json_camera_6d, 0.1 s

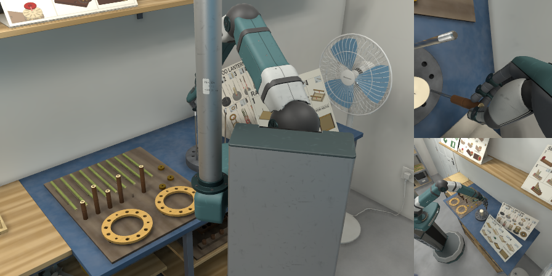R -10 -107 1681, 43 60 67, -86 4 52, 9, tips 16 34 125, 24 57 126, 6 59 126. Base. Camera 1764, -2 -88 -48
{"arm": {"position": [-0.010, -0.107, 1.681], "rotation": [-0.287, 0.797, -0.532, -0.855, 0.037, 0.517], "gripper": 0.009, "thumb": [0.016, 0.034, 0.125], "index": [0.024, 0.057, 0.126], "middle": [0.006, 0.059, 0.126]}, "base": [0.000, 0.000, 0.000]}

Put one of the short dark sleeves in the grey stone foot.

{"arm": {"position": [-0.008, -0.073, 1.700], "rotation": [-0.272, 0.799, -0.537, -0.857, 0.052, 0.512], "gripper": 0.000, "thumb": [0.017, 0.040, 0.123], "index": [0.023, 0.054, 0.125], "middle": [0.006, 0.056, 0.124]}, "base": [0.000, 0.000, 0.000]}
